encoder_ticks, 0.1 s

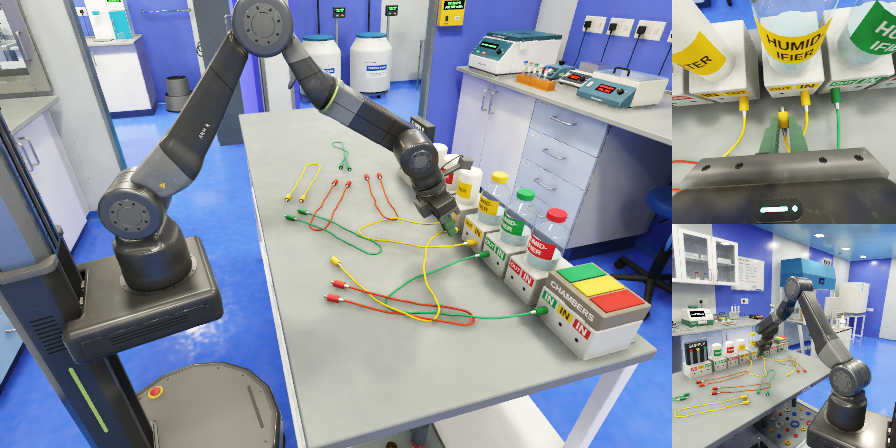R joints 16 49 73 5 30 -9, 692 -238 54, 46 -8 -88, -19 -98 -1, 13. Torso joints 469. Base. Camera 125 -812 547, 37 77 -53, 90 -44 -2
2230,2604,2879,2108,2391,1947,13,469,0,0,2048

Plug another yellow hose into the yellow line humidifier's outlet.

2227,2622,2855,2093,2403,1960,0,469,0,0,2048
